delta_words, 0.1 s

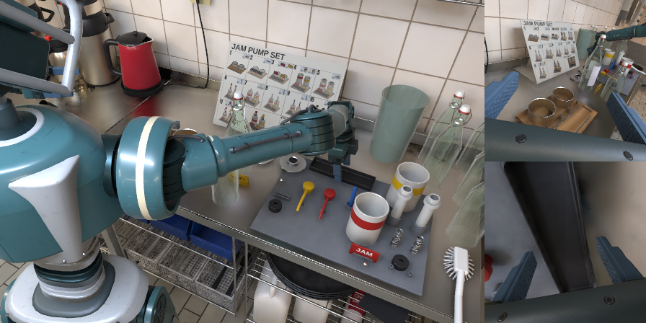R 311 787 814, 19 98 -10, 49 -1 87, 76. L -500 546 938, 98 10 16, 16 1 -99, 110. Base. Camera 819, 0 68 73, 100 0 0

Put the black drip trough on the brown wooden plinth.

R close 40 L right 0
